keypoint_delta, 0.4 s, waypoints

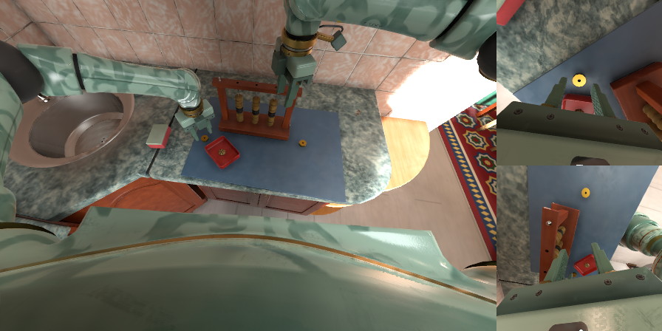R 99 324 371, 0 100 0, 30 0 -95, 46. L -171 506 380, -1 100 1, 81 0 59, 46. Base. Camera 560, 0 90 44, 100 0 0

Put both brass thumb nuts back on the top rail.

R553557474475501484526500514 L500501501501501499503501497 B500500500
